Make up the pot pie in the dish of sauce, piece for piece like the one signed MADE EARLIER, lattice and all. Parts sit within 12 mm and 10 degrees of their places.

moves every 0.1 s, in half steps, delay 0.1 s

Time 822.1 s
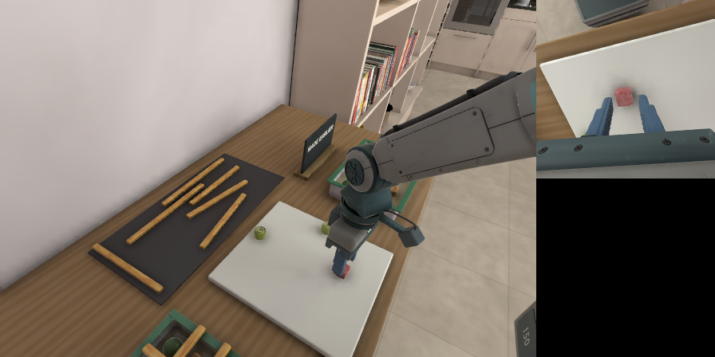C539 R545621338500600500435500424035e576503281

R501528502
R502524499
R502514499
hold
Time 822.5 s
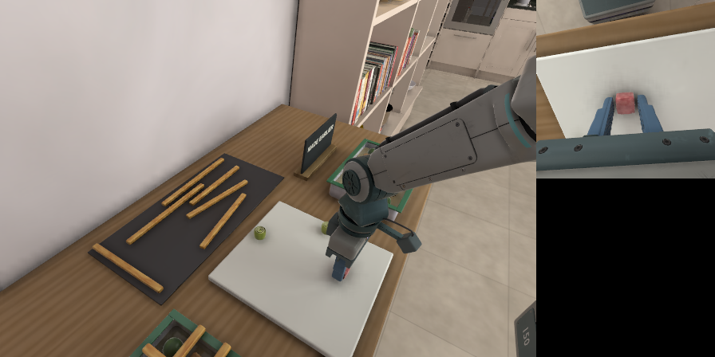C539 R546626338500600500439500421032e574505283

hold
R500500500500500500497
hold
R500500500500500500497
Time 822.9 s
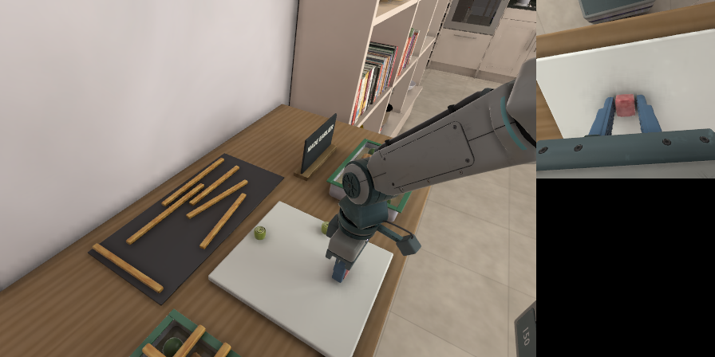C539 R546626338500600500439500421029e574505283

hold
R500498500500500500497
hold
R501500502500500500497
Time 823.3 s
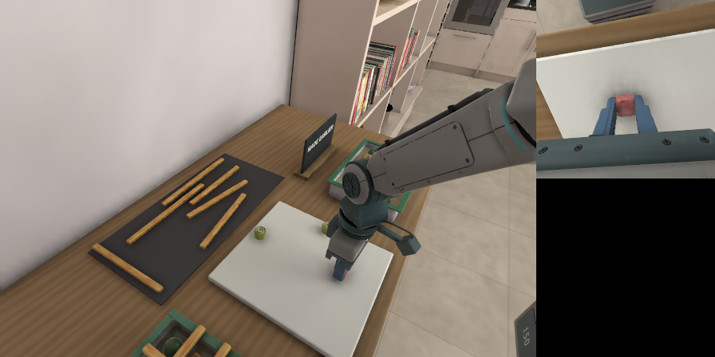C539 R546626338500600500439500421023e574505283

hold
R500500500
hold
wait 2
R501476502
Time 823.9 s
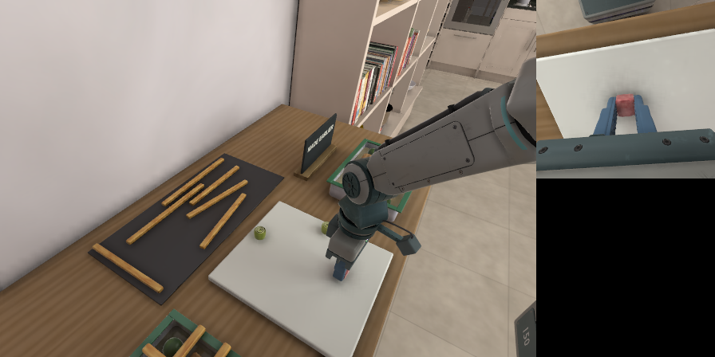C539 R546626338500600500439500421022e574505283

R506452508
R524448532
R545458561
R558470582500498500500e516490541
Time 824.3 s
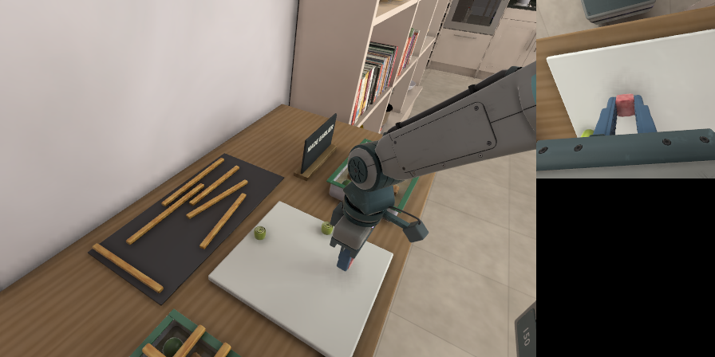C539 R549618343500600500439500421022e580501285

R564480587
R564486587
R564488590
R565490588499498498500
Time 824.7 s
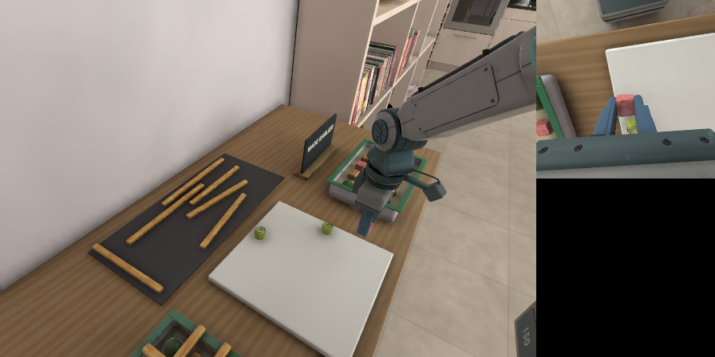C539 R563613361499600500440500420022e582500297

R565490588e504512558
R565492588e504516558
R565496588e508518562
R565498588e510520565
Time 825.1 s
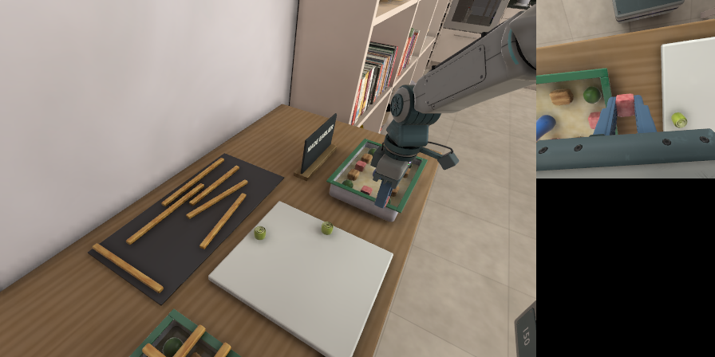C539 R577612380500600499440500420022e584503310

R565498588503498500500e511522567
R564498587e514524567
R562500581500498500500e516528566
R550510565
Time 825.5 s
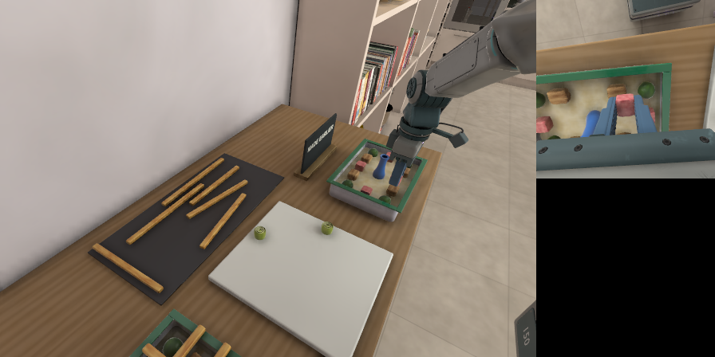C539 R591611398500600500441500419022e587509324

R534520547
R517516522
R506506508
hold
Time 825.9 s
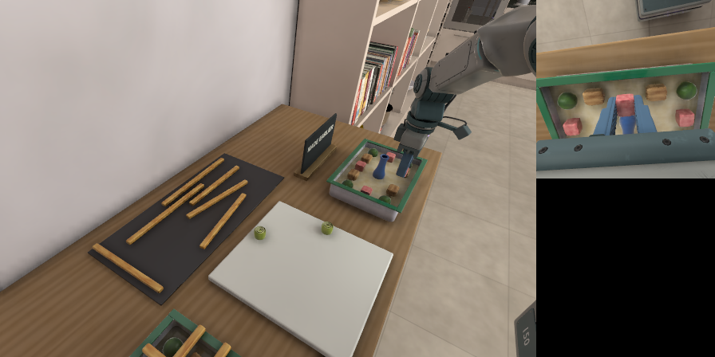C539 R597614407500600499442500419022e588512331

hold
R499518498
R499538498
R499540498
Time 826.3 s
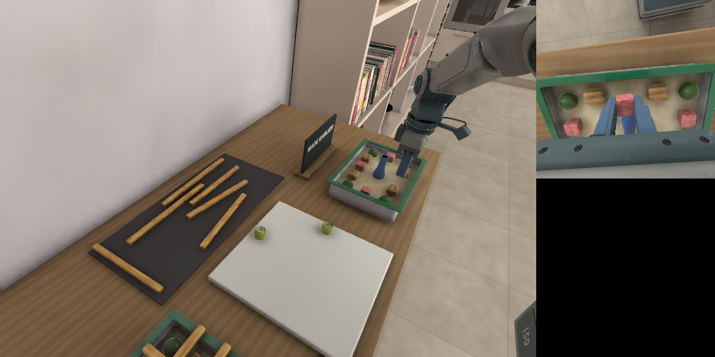C539 R597617406500600500442500419022e588514332

R500530500
R500516500
R500508500500500500507
R500502500
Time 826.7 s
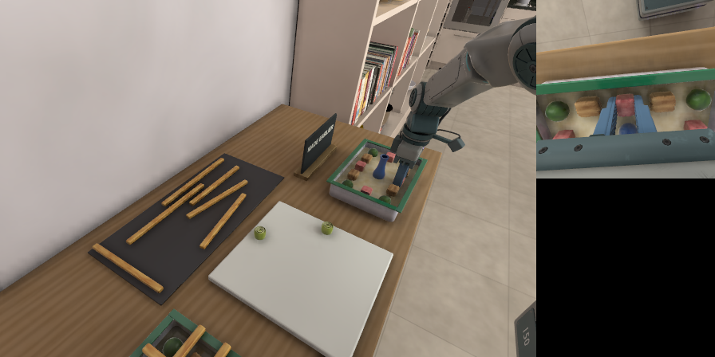C539 R597622406500600500442500419022e587516334

hold
hold
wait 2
R500476500
R498452497
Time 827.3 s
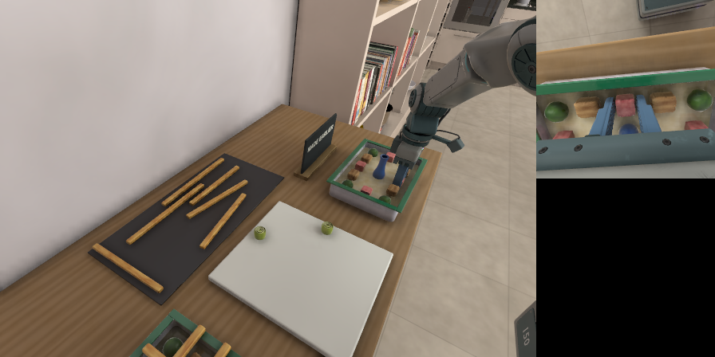C539 R597622406500600499442500419029e588515333

R481434485503502500500e498470461
R458434469500506500508
R435454452500508500500
R422482441500510500500
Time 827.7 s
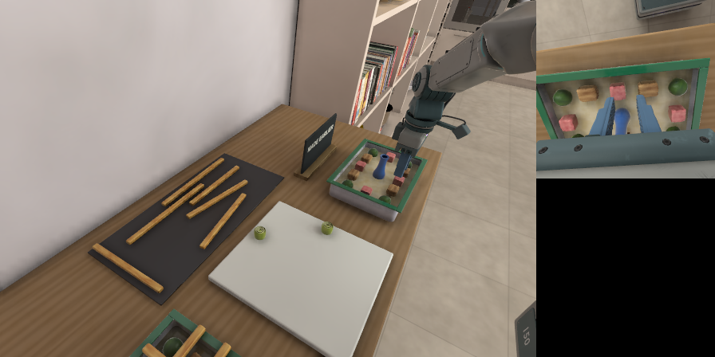C539 R591609402500600500439500421037e586508323

R416504436500512500500
R413512436500512500500e464500447
R414518435499512498500e463506448
R416518436500512500500e465508451
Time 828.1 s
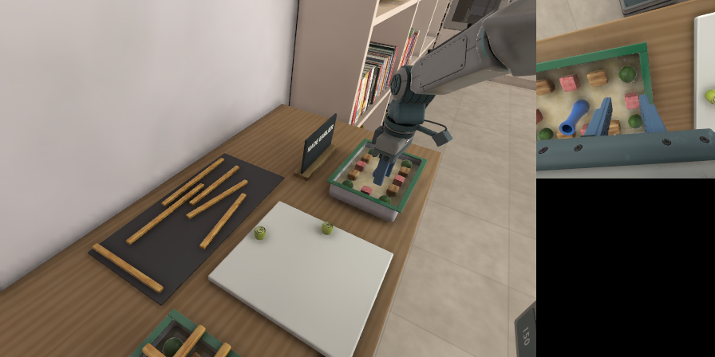C539 R573609389500600500433500426037e579508311

R416518436500512500500e468508452
R417518435500512500500e469510453
R417520435498512501500e470514455
R421520440498510501500e470516458
